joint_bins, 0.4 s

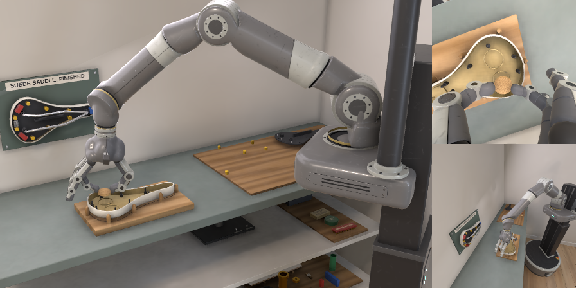R joints -18 56 -5 75 -4 51 -42, 727 186 72, 8 6 -99, 80 59 10, 29, tips 0 -29 158, 30 95 176, 0 23 160, -30 94 176. Torso joints 862. Base. Camera -241 1350 803, 42 -83 -37, -89 -46 -1

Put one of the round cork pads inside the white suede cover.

129 136 129 125 130 121 129 25 128 128 128 128 128 128 128 128 128 128 128 128 128 128 128 128
